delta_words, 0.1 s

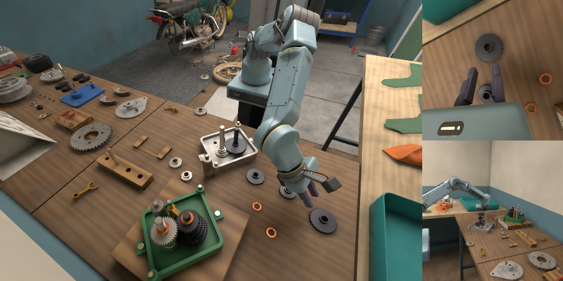R 235 474 233, 50 76 -41, -65 1 -76, 27. Base. Camera 538, -2 72 69, 100 3 0

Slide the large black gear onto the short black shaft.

R right 28 down 18 near 25 tipnear 1 cw 5 close 1 B500500500
